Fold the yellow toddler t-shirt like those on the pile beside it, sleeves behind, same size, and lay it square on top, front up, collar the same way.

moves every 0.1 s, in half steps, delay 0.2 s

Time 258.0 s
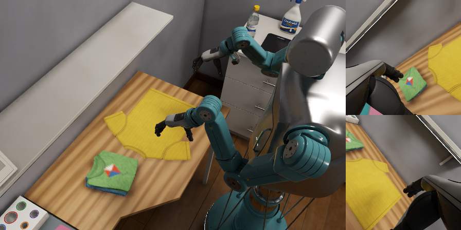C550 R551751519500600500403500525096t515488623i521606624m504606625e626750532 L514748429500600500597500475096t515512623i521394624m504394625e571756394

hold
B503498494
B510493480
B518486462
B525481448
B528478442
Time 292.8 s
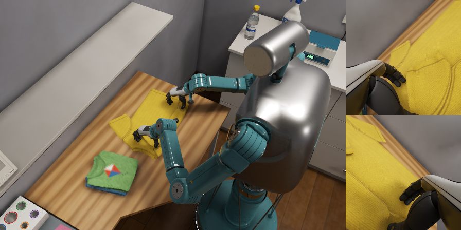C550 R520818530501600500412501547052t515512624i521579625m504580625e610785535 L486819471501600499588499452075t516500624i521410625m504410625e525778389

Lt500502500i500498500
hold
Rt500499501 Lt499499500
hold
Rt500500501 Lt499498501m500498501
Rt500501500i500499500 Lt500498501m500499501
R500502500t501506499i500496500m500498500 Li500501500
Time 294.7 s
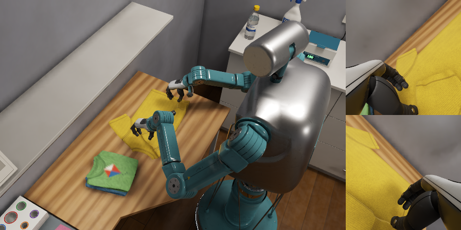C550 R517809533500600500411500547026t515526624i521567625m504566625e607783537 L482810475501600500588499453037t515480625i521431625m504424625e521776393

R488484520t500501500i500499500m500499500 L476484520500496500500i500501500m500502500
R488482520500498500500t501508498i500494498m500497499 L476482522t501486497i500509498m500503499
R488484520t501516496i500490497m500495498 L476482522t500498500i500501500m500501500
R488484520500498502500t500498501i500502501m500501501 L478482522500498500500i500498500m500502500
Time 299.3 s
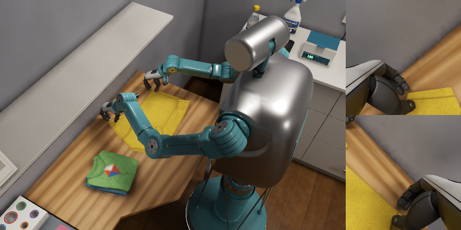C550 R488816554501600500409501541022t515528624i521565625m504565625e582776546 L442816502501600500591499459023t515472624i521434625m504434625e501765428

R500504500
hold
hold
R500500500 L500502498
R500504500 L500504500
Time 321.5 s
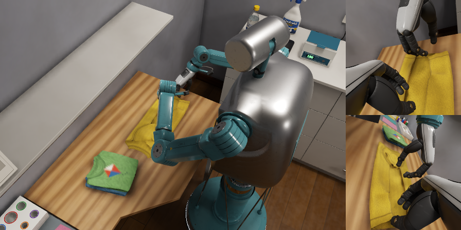C550 R527806537501600495414498449025t515527625i521567626m504567626e615774559 L506804514508599487530485406026t515474624i521433625m504433625e507771427

R510510498498470508500 L500512556504532502500
R510510498498472508500 L502512554506530502500
R508510500498474506500 L504514552506530502500e498466544
R506508498498478506500 L502514550504528502500e494458546
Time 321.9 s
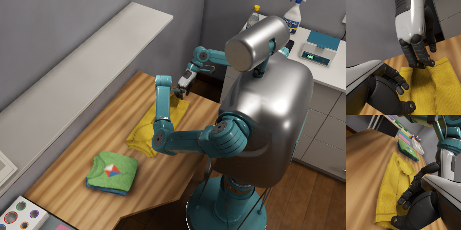C550 R529808537496600492428492431025t515527625i521567626m504567626e616773561 L506807526504599489507488401026t515474624i521433625m504433625e507767437

R504508498500486504500 L500512548504526502500e500456548
R502508500500494502500 L502512546504526500500e510460550
R502512500500498500500 L500510544504524500500e518460552
R500516500 L500512540504522502500e524460554
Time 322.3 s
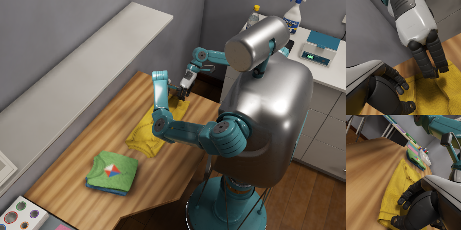C550 R530810536493599490440488421025t515527625i521567626m504567626e616773561 L506810537501600491487491401026t515474624i521433625m504433625e507759447

R500516500 L500510536504520502500e530460554
R500516500 L500508532504518502500e542458558
R500518500 L506514522502514500500e544460552
R500518500 L504518508e530470534
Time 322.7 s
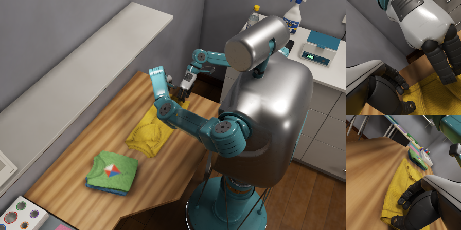C550 R531812536493599490441488420025t515527625i521567626m504567626e616773561 L506812546499600493470493405026t515474624i521433625m504433625e513750458

R500516498 L494518500500500502500e514486514
R500512498 L494514498502498502500e504498502
R500508500 L500512498e500502498
R500504502 Le500502498
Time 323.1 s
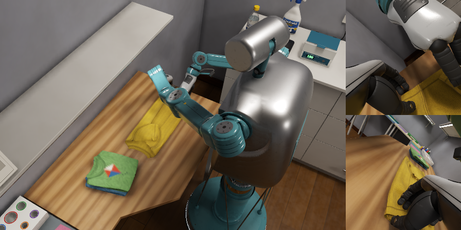C550 R531816536493599490441488420025t515527625i521567626m504567626e616774560 L507815548498600494465494407026t515474624i521433625m504433625e519744466

hold
hold
hold
hold
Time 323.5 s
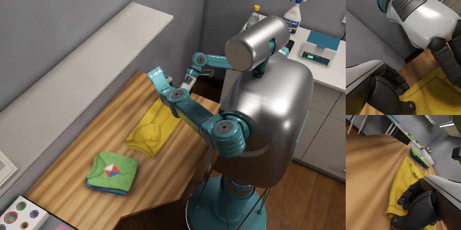C550 R531817536493599490441488420025t515527625i521567626m504567626e616775559 L507817548498600495465495406026t515474624i521433625m504433625e519744466

hold
R500502500 L500502500498492500500
R502506498 L500506502498482498500
R502510498 L502508502498478498500
R500510498 L502510500498480500500
R500508500 L502510498500488500500
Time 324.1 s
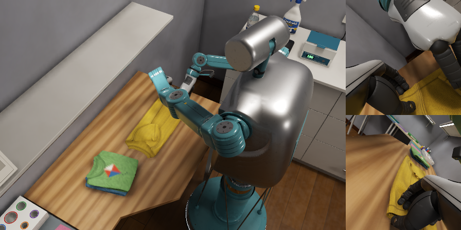C550 R531818536493599490441488420025t515527625i521567626m504567626e616775559 L507817548498600494471494405026t515474624i521433625m504433625e518745465

R500510500
R500508500 L500508498m500499501
Lm500498501
R500506500m500500499
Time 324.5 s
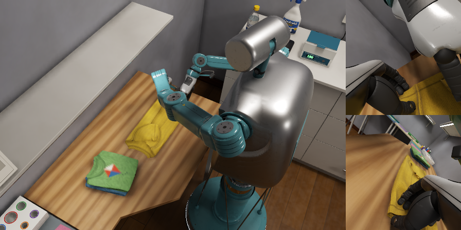C550 R531818536493599491441488420025t515527625i521567626m504567626e616775559 L507819548499600494480494402025t515474624i521433625m504434624e515745463

Ri500501499 Lm500498502
Rm500501500 Lm500497502
Rt500500499 L500506498498500500500
Lt501500500
Lm500496502
Rt500502500i500501500 Lt501499501
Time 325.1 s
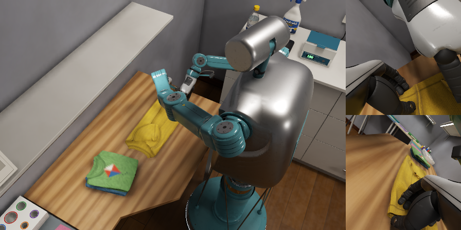C550 R531818536493599491441488420026t515526624i521568625m504568625e616775559 L507819548499600494480494402025t515474624i521433625m504434624e516745463

Rt500508499i500497500m500498500 Lt501500500m500497501
R498504498t501517496i500491498m500495498 L500506496t501493498i500504499m500501500
R498506496t503525491i499485495m500491497 L500506494t501486496i500509498m500504499
R498504498t503524490i499484495m500490497 L498506492t502479493i499514496m500507498
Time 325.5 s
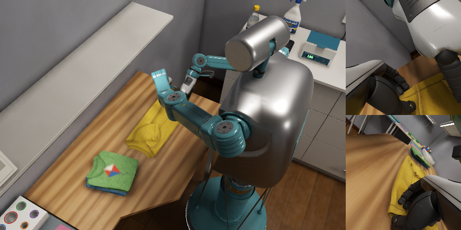C550 R531819536493599491441488420021t515531623i521566625m504567625e616775559 L507819548499600494480494402025t515474624i521433625m504434624e516745463

R498504498t502516493 Lt502475490i499516494m500508498
R498504498i500489497m500494499 L498504494t502480491i499514494m500507498
R498504498t502515494i500488496m501494499 Lt502481492i500513495m500506499
R496506496t502514494 L498506494i500514495m500506499
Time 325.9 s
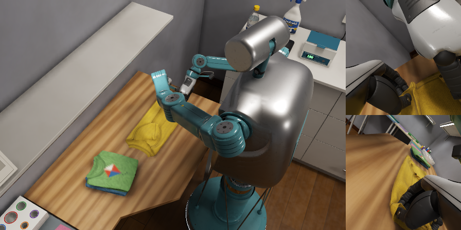C550 R530819535493599490441488420000t516544620i520558623m504559623e616775558 L507819547499600494480494402002t516458620i521443623m504440622e514746462

R496506496t502517492i499486495m500493498 L500506494t503480491i499516494m500507498
R496506496t502520490i499484493m500492497 L500506492t502478490i498518493m501508498
R496506494t502521490i500483493 L498508490t503478489i499519492m501508497
R496506494t503522489i500483493m501492497 L496508488t503477489m501508497
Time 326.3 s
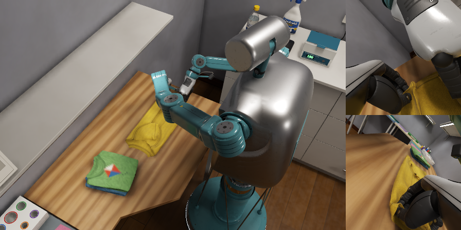C550 R530819535492599490441488420000t516544620i520558624m504557623e615775558 L507819547499600494480494402000t516457621i520442624m504442623e513746461

R498506494 L496506488i501520492m500509497
Rt502523488i498482492 Lt503476488
Rm500493497 L498508496
Lt502474487i497520491m500510496
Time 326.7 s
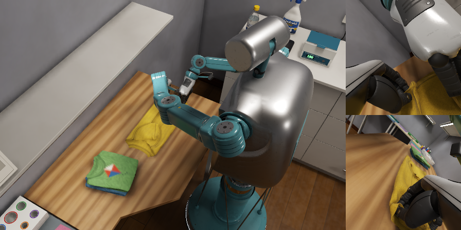C550 R529819534492599490441488420000t517544621i520558624m505555623e615776558 L507819545499600494480494402000t517458621i522443624m504443624e510746458

hold
hold
Lt501472486
L500508496t501471486i491516493m501510496
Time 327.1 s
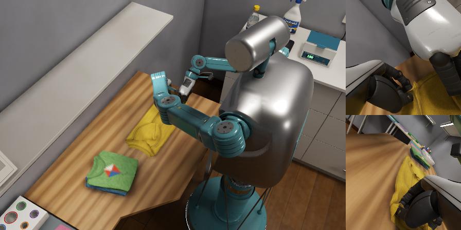C550 R529819534492599490441488420000t515544621i518558624m504555623e615776558 L506819545499600494480494402000t519460622i528446624m504444624e510746458

hold
Lt504470485i495519491
Lm501508496
Li502521490m501509496
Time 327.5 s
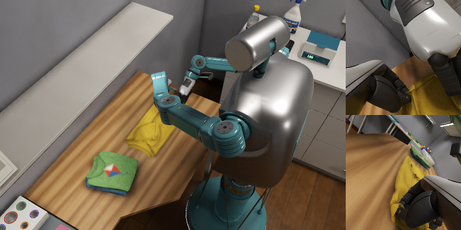C550 R529819534492599490441488420000t515544621i518558624m504555623e615776558 L507819545499600494480494402000t514459623i516445624m504447624e510746458

hold
L502506498
R498488498502500498500 L500490496502502500500t503471485
R496466494504500496500 L496466494504504498500e470496474
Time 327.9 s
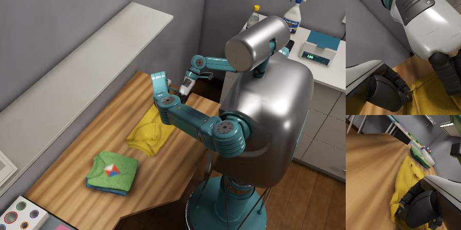C550 R529819534492599490441488420000t515544621i518558624m504555623e615776558 L507819545499600494480494402000t517458623i520445625m504448623e510746458

R494450490506498494500i502481492 L492448490508504496500
R494446486508498494500 L492444486508506496500
R490446482506498496500m500493497 L490448482508506498500t503471485i499522490m501508496
R486448476506498496500t502523489 L488450478508504496500
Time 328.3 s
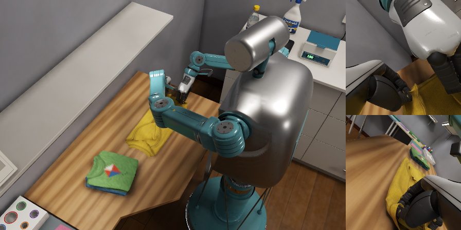C550 R528812532496600494441492419000t517545620i522558624m504554623e613775560 L506811543501600498478498402000t517458623i520445625m504448624e504745454

R484452470506498494500m500493497 L484452472508504496500m500509496
R482454466506498494500i495482492 L482454466508506496500t502470484i497522489
R480456464506498496500t502522488i495481492m501493497 L480456462508506496500
R478458460506498496500t503522488i496480491m501492497 L480460460506506496500i497523489m501507496e468484448
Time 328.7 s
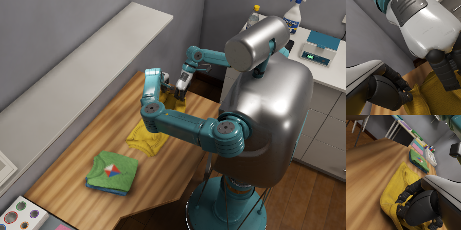C550 R526801527499600499442498418000t517547621i525557624m504553623e606773561 L503801538502600504474504403000t518458623i523446625m504450623e495741445

R474462454506498496500t503523488 L476464456506504496500t502470484e470484448
R474466452506500496500i495480491 L474466454508504498500
R472470450508500496500m501492496 L472470450508506496500i498524488
R470474448508498496500t503524487 L472474446508506496500
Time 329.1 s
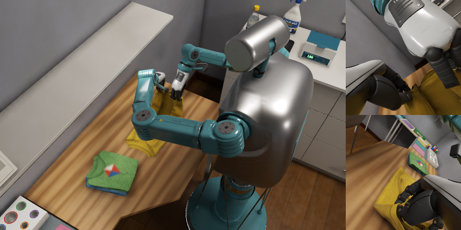C550 R521792518502600503443504418000t517547621i525556625m504553623e594771559 L498792530505599509471510405000t517457623i521445626m505450623e488738434

R470478444506498494500i495480490m501491496 L470480444506504496500
R470482442506498494500 L470484444506504496500
R468486442506498496500 L468488444508506496500
R468490440506498498500 L468492442508506498500
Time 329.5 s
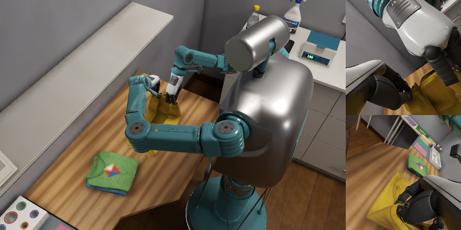C550 R515787507506599509444510417000t517547621i525556625m504553624e581769554 L492787519507599514468516407000t518457623i522445626m505450623e484738421

R468496440506498496500e444480466 L468496440508506498500e496504440
R468500440506498496500e444466478 L468500440506504496500
R468504440506500496500e448460482 L468504442506504496500
R470508444506500496500e454470470 L468510444508506496500
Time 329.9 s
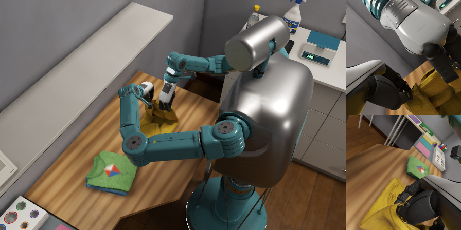C550 R508785495509599513446516417000t517547621i526556625m504552624e568766547 L486785507510597520465522409000t518457623i522445626m505450623e483740408

R480506462504500498500 L478508462
R492504484 L490504484
hold
hold
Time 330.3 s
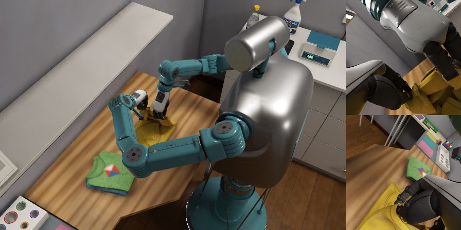C550 R503787485511598518447521418000t517547621i526556625m504552624e559760541 L480786497513596524463527411000t518457623i522445626m505450623e484742398

hold
hold
R500500500
hold
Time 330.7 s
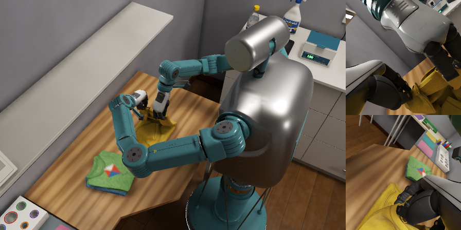C550 R503787485511598517447520418000t517547621i526556625m504552624e559760541 L480786497513596524463527411000t518457623i522445626m505450623e484742398

hold
hold
hold
hold
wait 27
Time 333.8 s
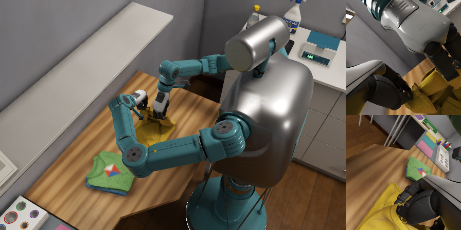C550 R503787485511598517447520418000t517547621i526556625m504552624e559760541 L480786497513596524463527411000t520458623i522445626m505453622e484742398

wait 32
R490506474502500498500 L490510482504502502500
R478514450504500498500 L480520462508504502500
R474520438506500498500 L474526454510506500500
R474524442504500498500e468476464 L474528456508506498500
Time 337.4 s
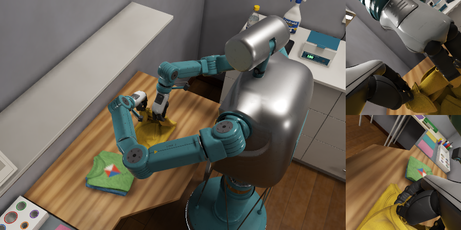C550 R502788482512598518447521418000t517547621i526556625m504552624e558760540 L479788495512596525462528412000t520458623i522445626m505454621e484743397

R478528448504500498500e466464474 L476530462508504496500
R480532452504500498500e470462476 L478534464508504496500
R480536456504500498500e474470472 L480536466508506496500
R482536462e478478468 L482538470508506496500
